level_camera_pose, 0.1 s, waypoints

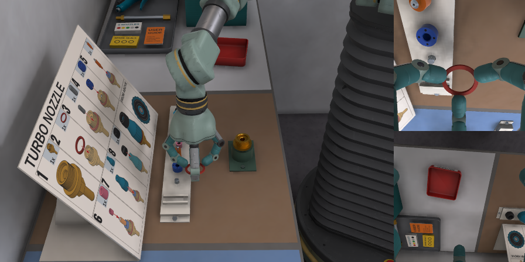R 142 470 1080, 0 100 0, -46 0 -89, 142, tips 0 -82 147, 71 41 147, -71 41 147. L -30 696 633, -1 99 -17, 84 10 53, 35, tips 0 27 132, 21 -12 132, -22 -14 132. Base. Camera 1526, -3 68 73, 100 4 0
R536617520500600500454500411142t500500500i500500500m500500500 L492674408499599483584510553035t500500500i500500500m500500500 B500500500

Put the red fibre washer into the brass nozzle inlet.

R535617520500600500454500411142 L518669429500600499584501554021t500496498i497501499m503502499
